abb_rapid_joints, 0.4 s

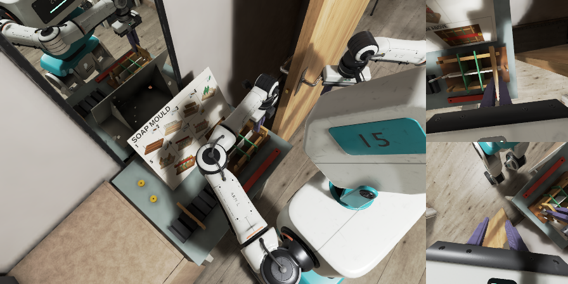R joints 135 71 -103 127 -60 105 -78, 305 -295 1086, 0 0 -100, 70 71 0, 48. L joints 94 -5 -87 72 -87 93 88, 441 -93 960, 0 0 -100, 19 -98 0, 9. Torso joints 353. Base. Camera 114 339 1856, 39 -25 -89, -62 -78 -5
T_ROB_R: MoveAbsJ [135.2,71.2,-103.5,126.6,-60.4,104.9,-77.7], vmax, fine, tool0;
T_ROB_R: g_MoveTo 47.9;
T_ROB_L: MoveAbsJ [93.9,-4.9,-87.3,72.0,-86.8,93.4,88.2], vmax, fine, tool0;
T_ROB_L: g_MoveTo 9.0;
Set_torso [353.0];
Set_base [0.0,0.0,0.0];

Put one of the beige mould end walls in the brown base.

T_ROB_L: MoveAbsJ [93.1,-4.9,-87.9,72.3,-87.4,92.7,88.3], vmax, fine, tool0;
T_ROB_L: g_MoveTo 0.0;
Set_base [-0.3,0.0,0.0];
